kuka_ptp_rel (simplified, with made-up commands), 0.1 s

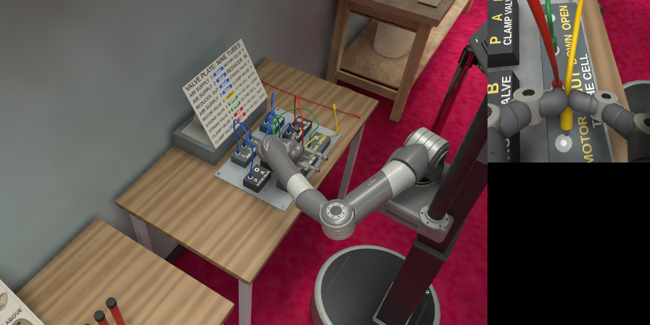R joints -78 102 -82 106 31 83 144, 510 -12 949, -10 -76 -65, -99 13 0, 0, tips 0 -13 159, 30 101 174, 0 8 163, -30 94 177. Torso joints 862. Base. Camera -70 1207 2344, 39 -55 -74, -81 -59 0

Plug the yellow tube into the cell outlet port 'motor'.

PTP_REL {A1 0.05, A2 0.58, A3 0.32, A4 -0.98, A5 -0.31, A6 0.44, A7 0.86}
GRIP(0.5)
SET_index({index_x 0.0, index_y 1.0, index_z 0.3})
SET_middle({middle_x 0.0, middle_y -1.6, middle_z -1.4})
